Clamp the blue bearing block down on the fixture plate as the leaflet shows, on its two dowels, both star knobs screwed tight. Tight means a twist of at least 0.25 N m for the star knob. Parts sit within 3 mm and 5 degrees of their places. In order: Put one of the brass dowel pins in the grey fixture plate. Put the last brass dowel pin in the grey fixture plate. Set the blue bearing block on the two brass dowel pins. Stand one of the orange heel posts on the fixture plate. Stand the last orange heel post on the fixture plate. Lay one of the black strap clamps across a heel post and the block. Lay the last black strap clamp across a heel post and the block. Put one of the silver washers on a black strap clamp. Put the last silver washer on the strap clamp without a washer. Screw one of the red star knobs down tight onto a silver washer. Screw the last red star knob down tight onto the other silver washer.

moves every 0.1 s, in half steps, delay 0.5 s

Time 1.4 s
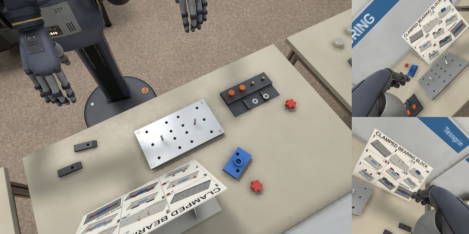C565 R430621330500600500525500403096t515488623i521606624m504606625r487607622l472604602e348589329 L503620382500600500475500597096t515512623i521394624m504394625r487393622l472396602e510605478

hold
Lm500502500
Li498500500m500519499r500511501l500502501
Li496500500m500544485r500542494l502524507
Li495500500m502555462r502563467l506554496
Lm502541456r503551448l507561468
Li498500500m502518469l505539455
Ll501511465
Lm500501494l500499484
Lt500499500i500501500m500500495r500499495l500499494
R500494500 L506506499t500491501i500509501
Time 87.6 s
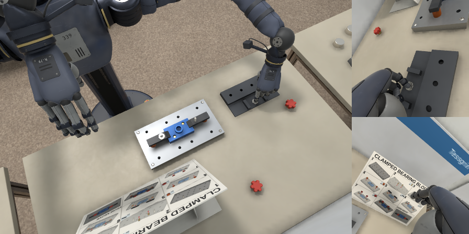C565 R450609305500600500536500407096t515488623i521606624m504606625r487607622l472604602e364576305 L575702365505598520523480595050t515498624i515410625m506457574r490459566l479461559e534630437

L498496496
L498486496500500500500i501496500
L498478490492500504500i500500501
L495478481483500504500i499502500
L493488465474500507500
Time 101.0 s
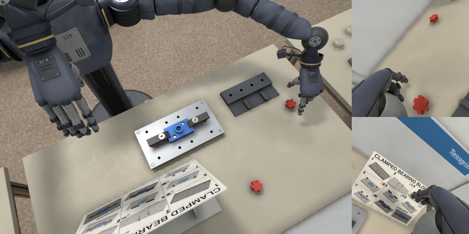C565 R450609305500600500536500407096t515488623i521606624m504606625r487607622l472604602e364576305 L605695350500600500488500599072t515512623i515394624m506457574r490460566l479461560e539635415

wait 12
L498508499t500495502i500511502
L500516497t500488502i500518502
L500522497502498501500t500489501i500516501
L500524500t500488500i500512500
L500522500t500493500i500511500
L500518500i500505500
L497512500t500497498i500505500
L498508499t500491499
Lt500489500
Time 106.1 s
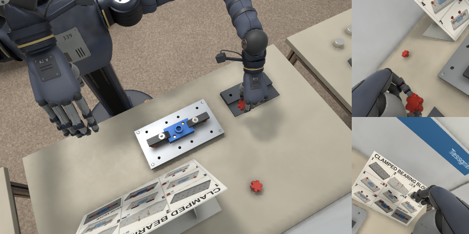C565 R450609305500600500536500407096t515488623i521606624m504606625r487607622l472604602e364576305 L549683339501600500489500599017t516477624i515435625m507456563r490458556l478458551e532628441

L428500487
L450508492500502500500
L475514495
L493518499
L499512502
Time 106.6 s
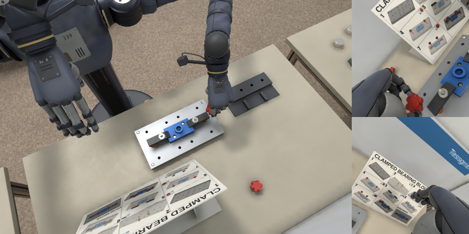C565 R450609305500600500536500407096t515488623i521606624m504606625r487607622l472604602e364576305 L521679333500600500489500599017t516477624i515435625m507455563r490457556l478458551e534629435

hold
L500500500
hold
hold
hold
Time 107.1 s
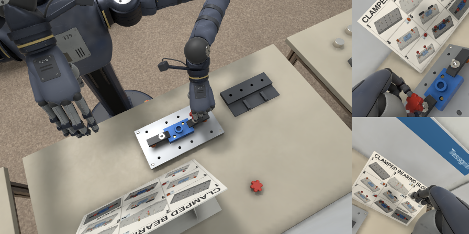C565 R450609305500600500536500407096t515488623i521606624m504606625r487607622l472604602e364576305 L511682331500600500490500599017t516477624i515435625m507455563r490457556l478458551e536630432

hold
L500500497
L501502496
L501502496502500501500
L500504497
L501506498
L500508500
L499508502t500488497
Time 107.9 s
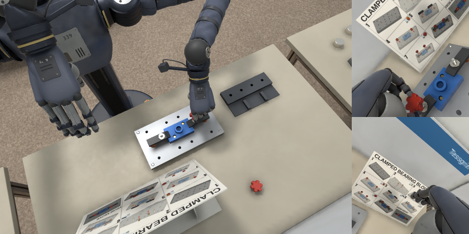C565 R450609305500600500536500407096t515488623i521606624m504606625r487607622l472604602e364576305 L512682331500600500490500599017t516477624i515435625m507455563r490457556l478458551e536630431

L499510502
L500510500
L500510500
L500508500
L500506500
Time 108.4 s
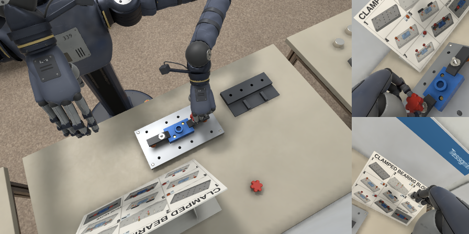C565 R450609305500600500536500407096t515488623i521606624m504606625r487607622l472604602e364576305 L512684331500600500490500599017t516477624i515435625m507455563r490457556l478458551e536631431

hold
hold
hold
hold
L498500512t500491498i501510497
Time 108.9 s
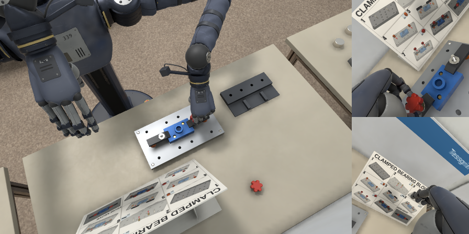C565 R450609305500600500536500407096t515488623i521606624m504606625r487607622l472604602e364576305 L512686331500600500490500599017t515477624i515435625m507455563r490457556l478458551e536631431

L498500522t500497499i500503499
L497500529t500502500i500501500
L497502531t500506501i501502500
L497502534t500507501i501505499
L496504533t500506500i501508498
L488504527t500512500i501504498m500501505r500502504l500501501
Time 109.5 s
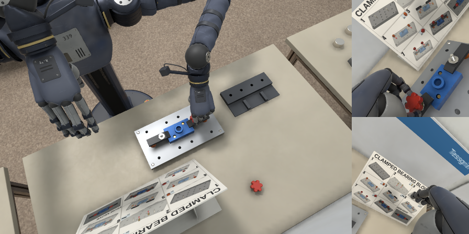C565 R450609304500600500535500406096t515488623i521606624m504606625r487607622l472604602e364576305 L511686332500600500490500600017t515473623i514428626m507455563r490457556l478458551e535630432

L479504522t500518500i502500499m500502507l501502505
L475502526500500500500t500517500i503500500m500502507r500502507l500501504
L477500530500500500500t500509500m499500506r500500504l500501503
L488500529t500503500i501508502m499500504r500500504l500500502
L500500528i500510502m500500503r500500502
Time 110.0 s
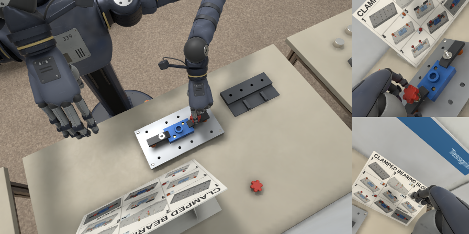C565 R450609304500600500535500407096t515488623i521606624m504606625r487607622l472604602e364576305 L510686337500600500490500599036t515483624i513408625m507455564r490457556l478459551e533628438

L511502527i499511502m500500502r500500502l500500502
L522502524i498510501r500500502
L528502516l500500502
L530502507i497503500r500501501l501500501
L529502496i497501500
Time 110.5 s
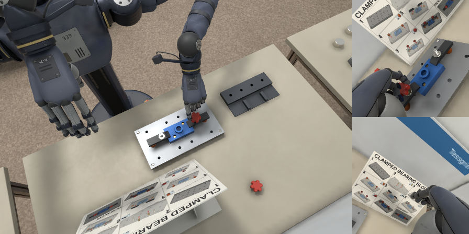C565 R450609305500600500536500407096t515488623i521606624m504606625r487607622l472604602e364576305 L506687344500600499490501600054t515499624i518403625m506457573r490459564l478460557e531625443

L524500486i496497500l501501501
L516500477i497494499
L509500474i497492499
L500500472i499491499
L490500471i500489499
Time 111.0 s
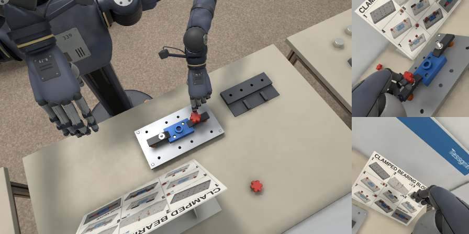C565 R450609305500600500536500407096t515488623i521606624m504606625r487607622l472604602e364576305 L513687346500600500490500600047t515499624i516416626m506457574r490460566l479460559e528623448

L478500476i502489499
L469498484i503492499
L465498495
L468498504i504500501
L473500514i503503501
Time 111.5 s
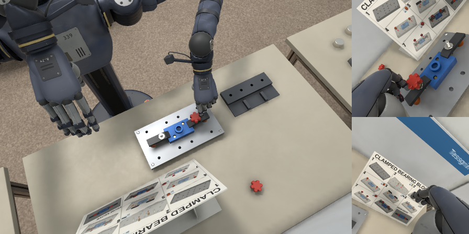C565 R450609305500600500536500407096t515488623i521606624m504606625r487607622l472604602e364576305 L515687341500600500489500599050t515499624i512411625m506457574r490460566l479461560e531626442

L479500522i503506502
L488500527i502509502
L497500529i501511502
L507500529i499513502
L519502527i499512501
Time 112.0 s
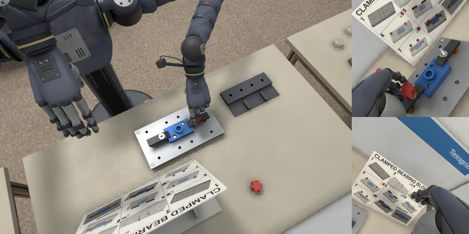C565 R450609305500600500535500407096t515488623i521606624m504606625r487607622l472604602e364576305 L508687340500600500489500599056t515499624i515399624m506457574r490460566l479461560e533627439

L530502517i496510500e486494523
L532502506
L529500496i496502500
L524500486i497498500
L515500479i497495500
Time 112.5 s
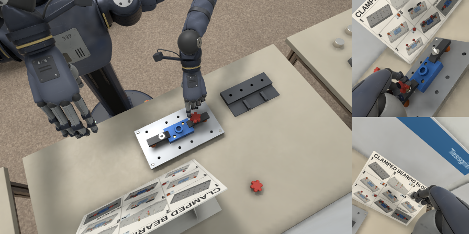C565 R449609305500600500535500407096t515488623i521606624m504606625r487607622l472604602e364576305 L507687346500600500491500600051t515499624i519409626m506457574r490460566l479461560e529623446

L509500474i498492500
L499500470i499490499
L489500473i500489499
L477500478i502489499
L469500484i503491499
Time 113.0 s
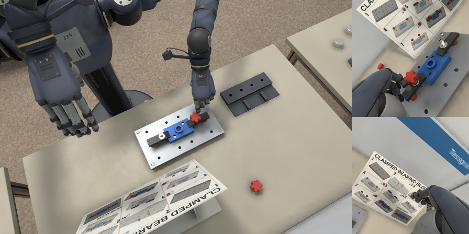C565 R450609305500600500536500407096t515488623i521606624m504606625r487607622l472604602e364576305 L514687345500600500490500599047t515499624i514418626m506457574r490460566l479461560e529624446

L465500495
L468500504i504500500
L473500514i504503501
L479500522i503506502
L487500528i502508502
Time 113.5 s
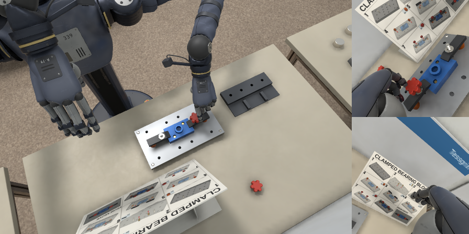C565 R450609305500600500536500407096t515488623i521606624m504606625r487607622l472604602e364576305 L512687339500600500489500599054t515499624i512403624m506457574r490460566l479461560e533627440

L494500529i500511502
L499500520i499513502
Li498513502
L505502504i497510501
hold
